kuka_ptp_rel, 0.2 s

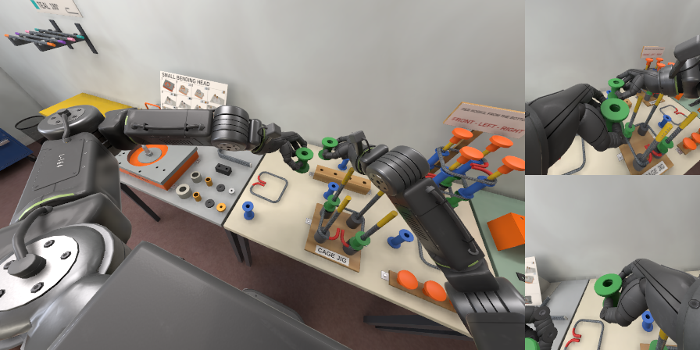R joints 46 27 -46 120 29 -72 96, 533 13 304, 18 76 -62, 97 -23 0, 10, tips 14 23 91, 15 53 93, 5 37 54, -8 35 49, -18 35 44. L joints 83 62 -82 135 59 -44 97, 440 55 323, -6 -71 -70, -100 8 0, 10, tips 15 -23 91, 15 -54 92, 5 -38 54, -8 -35 48, -18 -34 44. Torso joints 797. Base. Camera 124 31 642, 58 25 -78, 40 -92 0

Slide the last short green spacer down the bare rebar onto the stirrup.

R: PTP_REL {A1 1.28, A2 7.42, A3 5.35, A4 -0.84, A5 16.41, A6 4.02, A7 -10.59}
R: GRIP(0.0)
L: PTP_REL {A1 -0.38, A2 -6.24, A3 0.83, A4 0.06, A5 -4.15, A6 -4.16, A7 5.28}
L: GRIP(0.0)
